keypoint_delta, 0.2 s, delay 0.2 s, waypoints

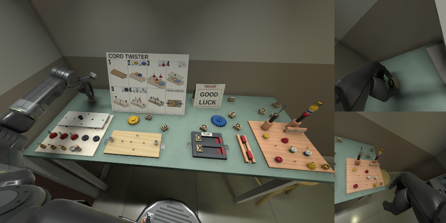R 499 284 96, -1 100 0, 75 1 66, 23, tips 15 21 124, 16 73 125, 6 43 74, -10 41 66, -22 39 59. L -450 468 569, 0 100 1, 30 1 -95, 14, tips 15 -27 124, 16 -68 125, 6 -44 69, -10 -40 61, -21 -40 55. Base. Head 14 45. Camera 525, -1 73 69, 100 1 0

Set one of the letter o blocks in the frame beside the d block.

R500500500496500498504500502t500501500i500498500m500500500r500500500l500500499 L626450434479499504497501480t502480494i502519494m500500494r500500497l500499496 B500500500 E499500
